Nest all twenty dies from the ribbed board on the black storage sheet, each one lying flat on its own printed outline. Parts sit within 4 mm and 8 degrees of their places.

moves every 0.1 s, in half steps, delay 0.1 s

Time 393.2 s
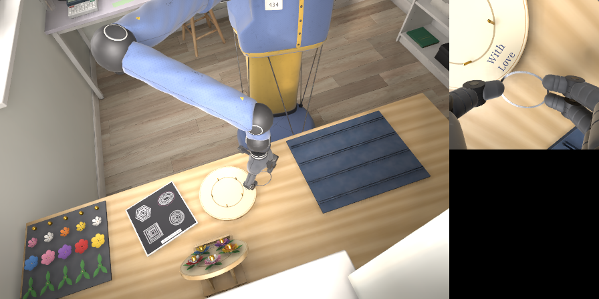C558 R495753373500600499564500577052t500462663i515532660m485540667e408617413

R394496488502502501500e424506548
R394498488502502501500
R396498489499504502500e420538552
R394498488499504502500
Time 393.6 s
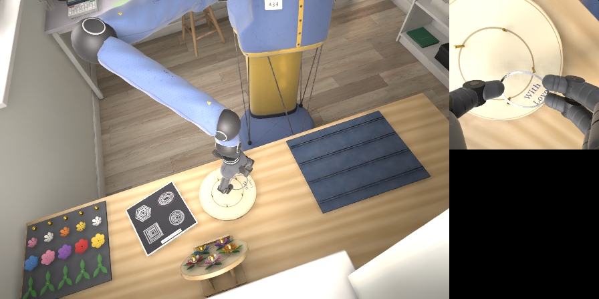C558 R475753371501600500565499576052t500462663i515532660m485540667e395617421

R392498487
R394496488499502502500
R396496489499504502500e450504550
R394498488
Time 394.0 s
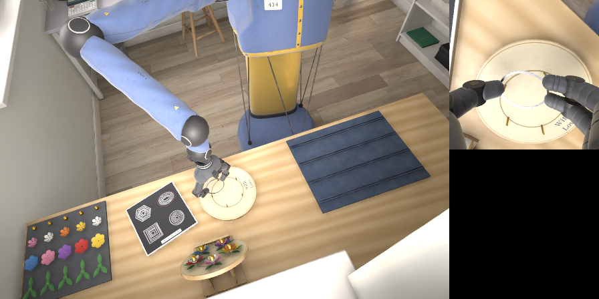C558 R449753368500600500567500574052t500462663i515532660m485540667e377622436

R394498488499502502500
R392502487499502502500
R396506487500504500500e464510541
R396510489e465524539
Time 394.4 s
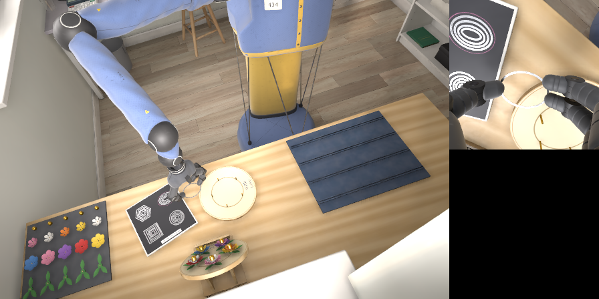C558 R429754366501600500568500574052t500462663i515532660m485540667e370624445

R404510490499502502500e466536537
R412512492499504502500e474536528
R432514492e486518516
R450518495e491516509
